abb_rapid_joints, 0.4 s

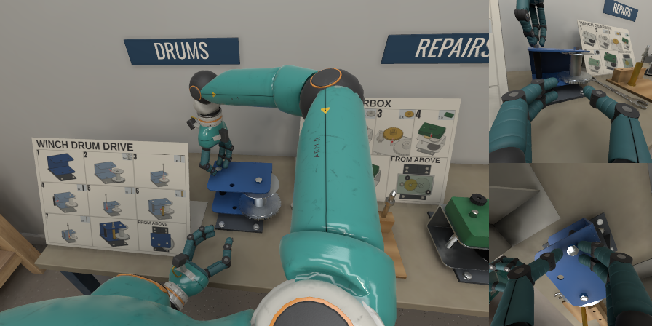R joints 108 47 -94 76 -73 77 -93, 560 -135 147, -1 1 -100, 78 -63 -1, 22, tips 0 -20 145, 12 19 146, -12 19 146. L joints 18 14 -58 112 -58 -31 155, 378 -124 74, 79 -61 0, -61 -79 0, 38, tips 0 28 145, 12 -27 147, -12 -27 146. Torso joints 463. Base. Camera -11 -182 648, 75 -4 -66, -10 -99 -6
T_ROB_R: MoveAbsJ [108.5,47.1,-94.2,76.1,-73.2,77.3,-92.6], vmax, fine, tool0;
T_ROB_R: g_MoveTo 22.1;
T_ROB_R: Set_thumb [0.0,-20.0,145.1];
T_ROB_R: Set_index [11.5,19.0,146.3];
T_ROB_R: Set_middle [-11.5,19.4,146.4];
T_ROB_L: MoveAbsJ [17.5,13.6,-58.4,111.9,-58.3,-31.0,155.1], vmax, fine, tool0;
T_ROB_L: g_MoveTo 37.5;
T_ROB_L: Set_thumb [0.0,27.6,145.3];
T_ROB_L: Set_index [11.5,-27.1,146.6];
T_ROB_L: Set_middle [-11.5,-26.9,146.3];
Set_torso [463.3];
Set_base [0.0,0.0,0.0];

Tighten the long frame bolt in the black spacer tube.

T_ROB_R: MoveAbsJ [106.0,47.1,-89.9,76.0,-76.4,80.0,-135.8], vmax, fine, tool0;
T_ROB_R: Set_thumb [0.0,-19.9,145.2];
T_ROB_R: Set_index [11.5,19.5,146.0];
T_ROB_R: Set_middle [-11.5,20.1,146.4];
T_ROB_L: g_MoveTo 38.1;
T_ROB_L: Set_thumb [0.0,27.7,145.3];
T_ROB_L: Set_index [11.5,-27.4,147.0];
T_ROB_L: Set_middle [-11.5,-27.2,146.3];
Set_base [-0.1,0.0,0.0];
